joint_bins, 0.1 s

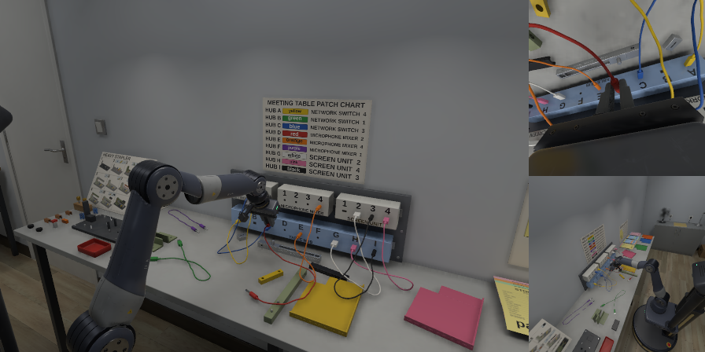R joints 14 33 66 10 49 -17, 664 -120 143, 54 0 -84, 1 100 0, 12. Torso joints 337. Base. Camera -266 -575 640, 85 43 -29, 45 -89 -1

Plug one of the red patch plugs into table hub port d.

127 136 127 129 122 127 0 128 128 128 128
